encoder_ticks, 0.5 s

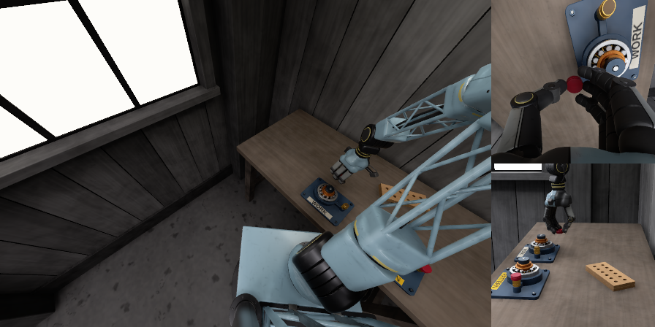R joints 53 24 27 128 -21 31 -126, 493 -243 980, 1 -1 -100, -45 89 -2, 27, tips 0 -23 175, 30 16 176, 0 27 179, -30 16 176. Torso joints 548. Base. Camera 13 210 1689, 58 5 -81, 9 -100 0
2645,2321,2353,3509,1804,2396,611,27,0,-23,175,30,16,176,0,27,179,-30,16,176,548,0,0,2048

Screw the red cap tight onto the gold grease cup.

2858,2265,2488,3613,1767,2381,169,12,0,-15,172,30,17,176,0,14,175,-30,16,176,548,0,0,2048
